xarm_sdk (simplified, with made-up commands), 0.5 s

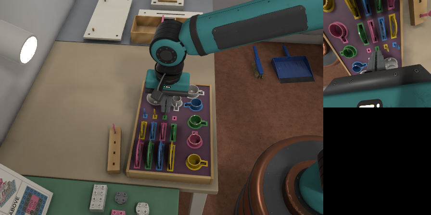R 619 -44 74, 4 2 -100, 100 3 4, 2. Camera 560 505 731, 8 -64 -77, -99 -12 0
arm.set_servo_cartesian([619.4, -43.6, 74.2, 177.8, -1.2, 91.7])
arm.set_gripper_position(18)

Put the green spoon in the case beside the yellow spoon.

arm.set_servo_cartesian([621.9, -40.6, 58.2, 179.9, -0.2, 91.7])
arm.set_gripper_position(111)
